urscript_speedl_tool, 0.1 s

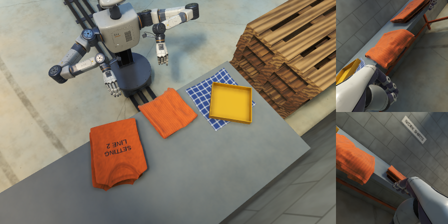R -314 1187 677, 24 84 -50, 34 -55 -76, 96, tips 15 -12 123, 21 106 124, 4 107 125, -13 107 121, -27 101 104. L -35 1183 906, 3 99 -17, -15 17 97, 0, tips 15 -44 123, 21 -52 126, 5 -49 125, -12 -51 121, -28 -88 109. Base. Camera 2006, 2 91 40, 100 -2 0

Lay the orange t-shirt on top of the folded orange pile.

speedl(in_tool([-0.001, -0.055, 0.083, 0.00, 0.00, 0.00]), a=5) # right
rq_move(0) # right
set_thumb([0.000, 0.000, 0.000]) # right
set_index([0.000, 0.000, 0.000]) # right
set_middle([0.000, 0.000, 0.000]) # right
set_ring([0.000, 0.000, 0.000]) # right
set_little([0.000, 0.000, 0.000]) # right
speedl(in_tool([0.000, 0.017, 0.098, 0.00, 0.00, 0.00]), a=5) # left
rq_move(255) # left
set_thumb([0.000, 0.000, 0.000]) # left
set_index([0.000, 0.000, 0.000]) # left
set_middle([0.000, 0.000, 0.000]) # left
set_ring([0.000, 0.000, 0.000]) # left
set_little([0.000, 0.000, 0.000]) # left
set_base([0.000, 0.000, 0.00])
